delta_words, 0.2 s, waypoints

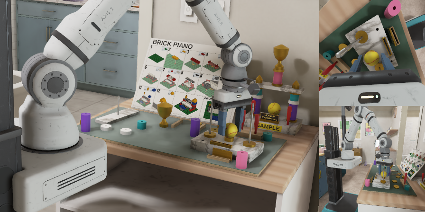R 231 495 1473, 1 100 1, -81 1 -59, 54. Base. Camera 568, 1 28 96, 100 -5 0

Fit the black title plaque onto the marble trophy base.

R up 1 B500500500
